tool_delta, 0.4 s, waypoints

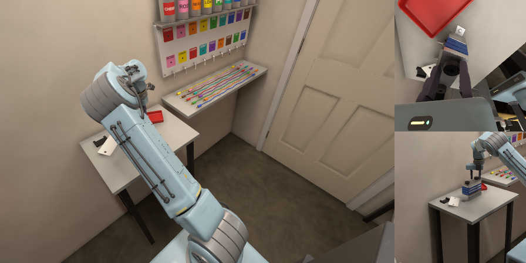R -245 512 656, 0 100 0, 99 0 -15, 38. Base. Camera 635, 0 69 72, 100 0 0

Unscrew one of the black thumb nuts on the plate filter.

R500499500500500499462 B500500500
